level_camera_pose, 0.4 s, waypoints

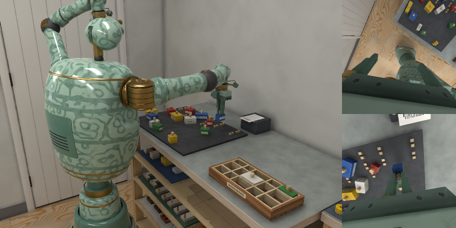R 257 551 1541, 1 100 0, 54 -1 -84, 13. L -339 195 1573, 6 100 7, 77 0 -63, 110. Base. Camera 680, 0 34 94, 100 1 0
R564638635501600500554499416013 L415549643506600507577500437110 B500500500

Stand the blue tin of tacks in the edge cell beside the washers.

R572635602501600499581499441000
